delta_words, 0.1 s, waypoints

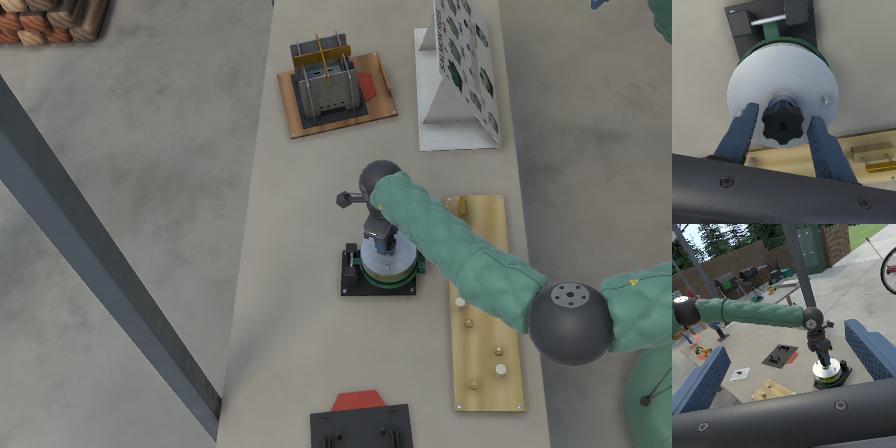R 334 923 1091, -74 7 -66, -66 12 75, 110. L -29 1337 832, 0 100 0, 44 0 90, 48. Camera 1484, -9 83 55, 99 10 0

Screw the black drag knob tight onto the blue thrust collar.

R right 0 tipaway 0 L right 0 ccw 15
